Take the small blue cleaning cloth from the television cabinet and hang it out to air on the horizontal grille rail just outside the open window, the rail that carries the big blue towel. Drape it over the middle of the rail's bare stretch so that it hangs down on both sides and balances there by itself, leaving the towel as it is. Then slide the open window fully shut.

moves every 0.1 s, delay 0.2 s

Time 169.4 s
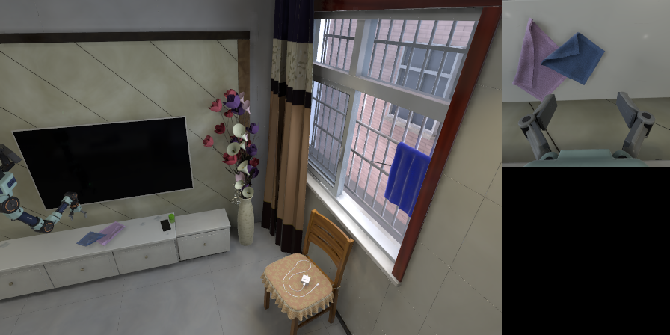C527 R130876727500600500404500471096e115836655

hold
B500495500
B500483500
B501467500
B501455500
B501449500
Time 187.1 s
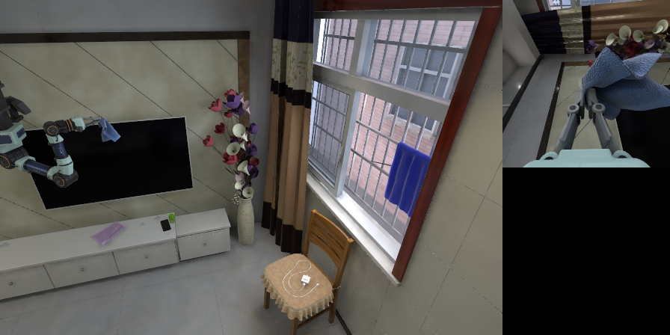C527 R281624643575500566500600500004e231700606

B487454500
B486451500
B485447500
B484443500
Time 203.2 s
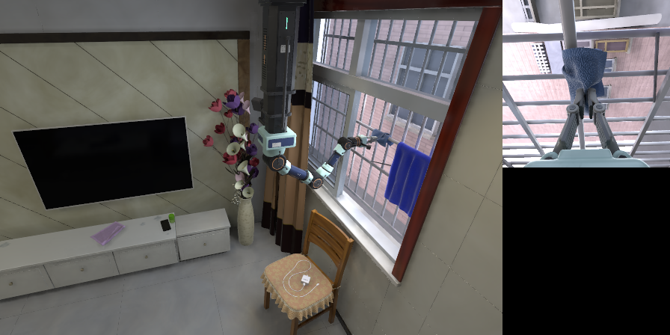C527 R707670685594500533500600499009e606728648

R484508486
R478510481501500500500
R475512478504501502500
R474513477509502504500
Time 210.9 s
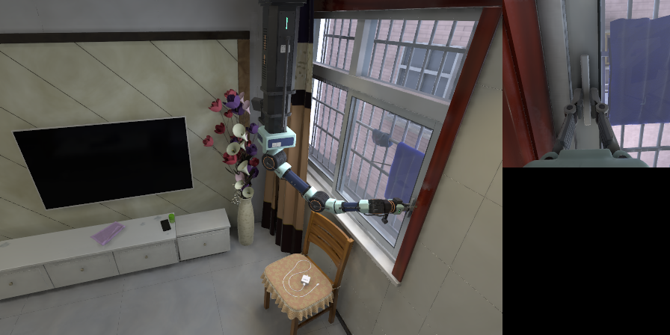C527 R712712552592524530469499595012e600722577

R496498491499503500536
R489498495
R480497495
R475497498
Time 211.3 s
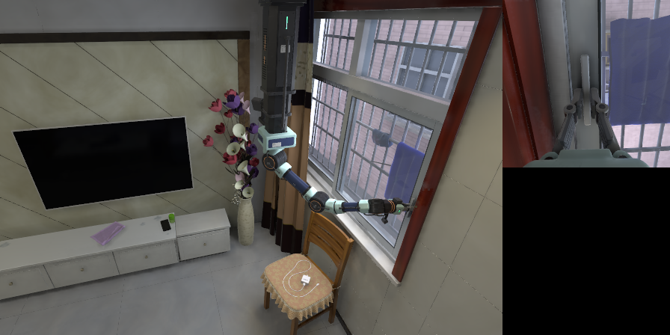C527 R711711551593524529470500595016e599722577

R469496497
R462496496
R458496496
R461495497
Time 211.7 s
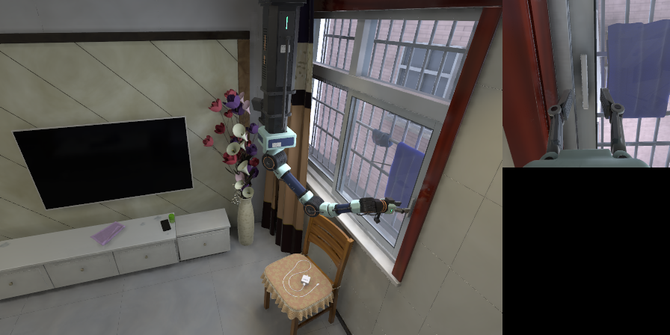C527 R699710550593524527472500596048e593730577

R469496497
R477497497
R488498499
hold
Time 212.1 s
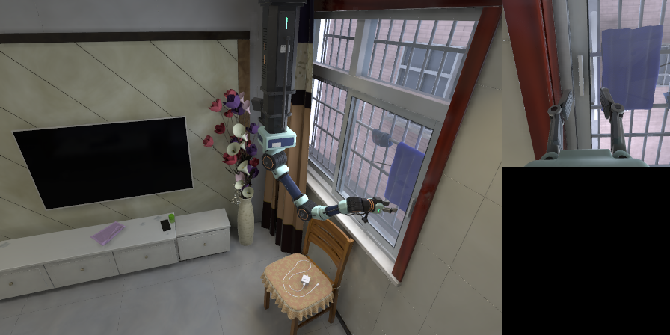C527 R683708548593524527472500596048e585737577

hold
hold
hold
hold
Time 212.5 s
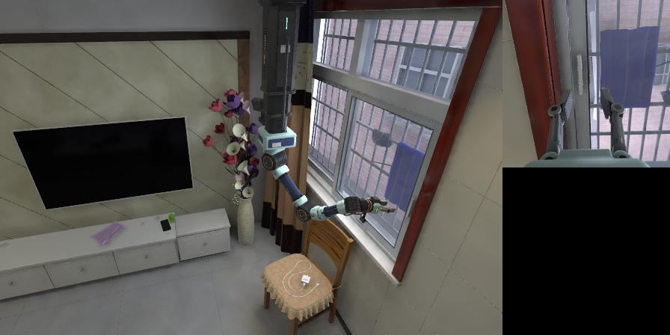C527 R682708548593524527472500596048e583738576

hold
hold
hold
hold
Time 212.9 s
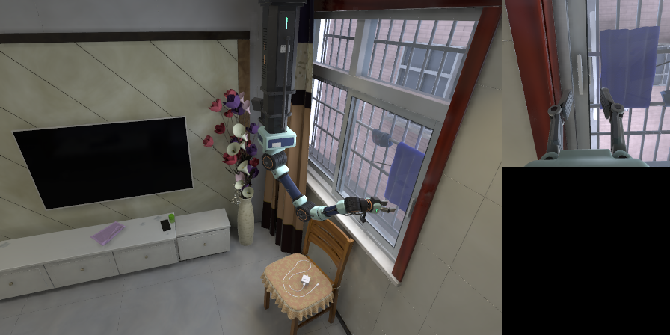C527 R682708548593524528472500596048e583738576

hold
hold
hold
hold
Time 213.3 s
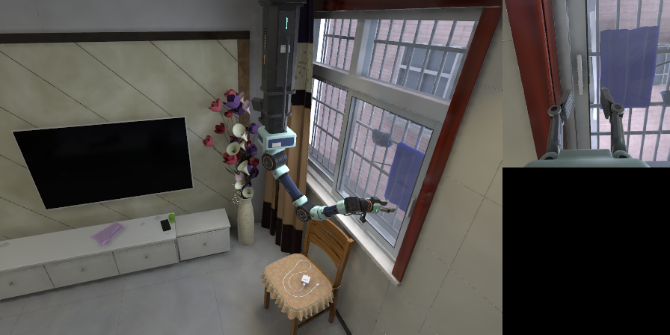C527 R682708548593524528472500596048e583738576

done
